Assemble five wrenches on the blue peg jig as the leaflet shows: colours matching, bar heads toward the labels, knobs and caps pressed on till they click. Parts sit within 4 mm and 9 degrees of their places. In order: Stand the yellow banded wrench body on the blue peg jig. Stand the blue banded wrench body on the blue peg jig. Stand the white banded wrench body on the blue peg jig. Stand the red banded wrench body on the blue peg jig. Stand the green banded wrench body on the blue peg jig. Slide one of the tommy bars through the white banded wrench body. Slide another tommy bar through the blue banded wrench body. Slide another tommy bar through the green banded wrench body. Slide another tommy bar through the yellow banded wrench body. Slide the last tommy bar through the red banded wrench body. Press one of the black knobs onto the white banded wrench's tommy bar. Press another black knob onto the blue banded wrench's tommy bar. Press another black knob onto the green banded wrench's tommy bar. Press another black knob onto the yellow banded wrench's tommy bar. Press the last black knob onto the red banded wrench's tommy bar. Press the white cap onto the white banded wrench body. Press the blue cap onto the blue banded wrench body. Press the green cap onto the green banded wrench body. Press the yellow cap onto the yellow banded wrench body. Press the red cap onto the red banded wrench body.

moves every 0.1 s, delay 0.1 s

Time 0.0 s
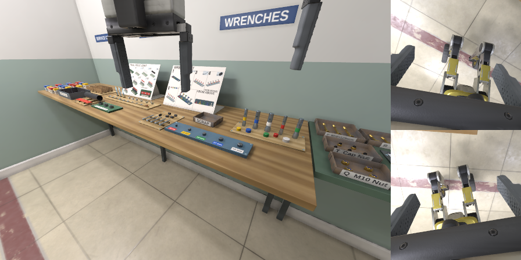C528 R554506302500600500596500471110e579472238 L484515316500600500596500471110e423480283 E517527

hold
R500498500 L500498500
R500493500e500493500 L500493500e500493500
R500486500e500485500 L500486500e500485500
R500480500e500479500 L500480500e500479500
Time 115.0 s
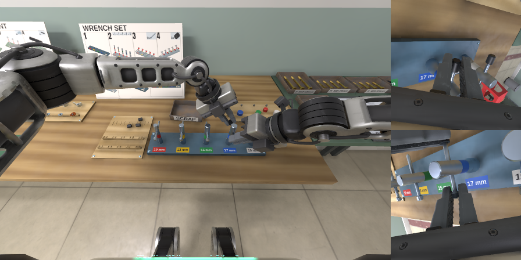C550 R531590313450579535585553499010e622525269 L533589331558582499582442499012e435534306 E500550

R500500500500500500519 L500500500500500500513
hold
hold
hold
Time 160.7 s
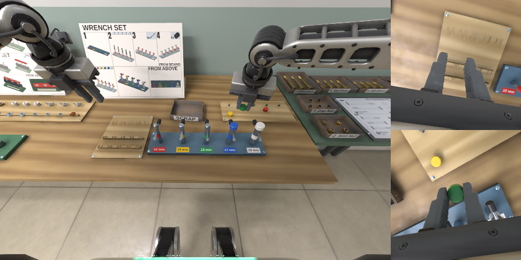C550 R541582341508596525596500471022e600517292 L425571338501598521600500499025e383517268 E500550

R452482468e470483513
R451488468
R455496470
R462501475
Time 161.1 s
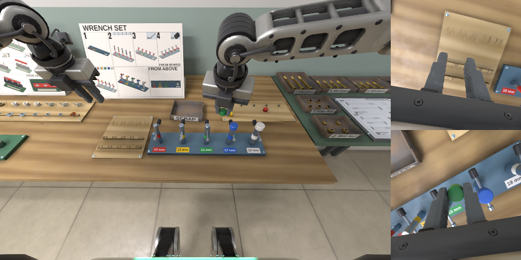C550 R519575326508596525596500471022e584510299 L425572338501598521600500499025e383517268 E500550

R475507483
R487511491
R496509497
R499504499
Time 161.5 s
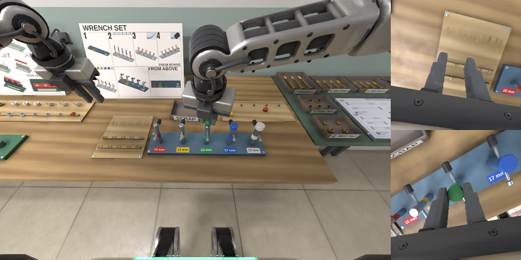C550 R512578321508597525596500471022e578511301 L425571338501598521600500499025e383517268 E500550

hold
hold
R501503500
R501507500
R500509500
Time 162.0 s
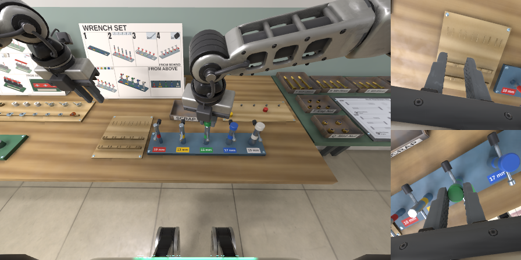C550 R512580321508597525596500471022e578511301 L425571338501598521600500499025e383517268 E500550

R500510500
R500510500
R500510500
hold
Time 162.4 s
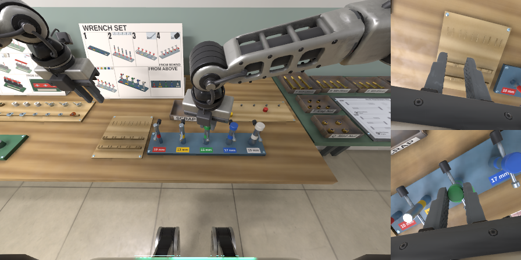C550 R512583321507596525596500471022e578513302 L425571338501598521600500499025e382517268 E500550

hold
R500504499
R500501499
R501500500
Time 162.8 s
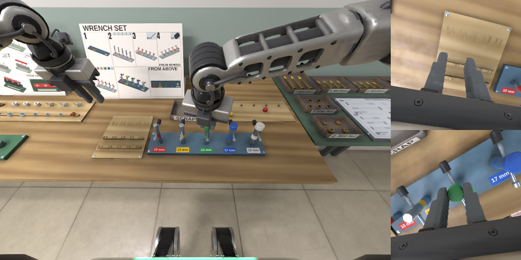C550 R512583321508596526596500471022e578514302 L425572338501598521600500499025e382517268 E500550

hold
hold
hold
R500500500500500500516
hold
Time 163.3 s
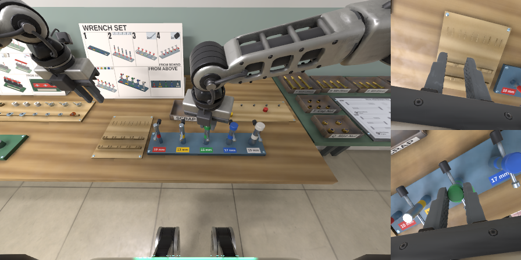C550 R512583321507597525596500471022e578514302 L425571338501598521600500499025e383517268 E500550

hold
hold
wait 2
R500487500
R502476503
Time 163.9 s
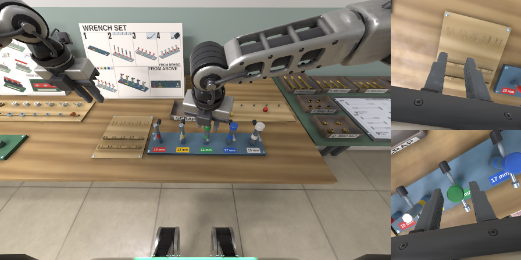C550 R512583321507597525596500471038e578513302 L425571338501598521600500499025e382517268 E500550

R514476518
R527484535
R535495547499500500500e522502492
R536507549
